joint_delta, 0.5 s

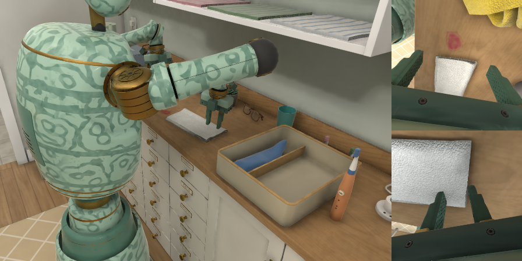R joints 117 24 -121 106 -98 68 34, 461 -79 59, 0 10 -99, 40 -91 -9, 35. L joints 65 59 -45 122 133 -122 14, 422 241 131, 0 -25 -97, 100 8 -2, 100. Torso joints 276. Base. Camera -200 -855 600, 52 70 -49, 81 -58 3

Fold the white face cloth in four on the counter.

R482513514481515500581500
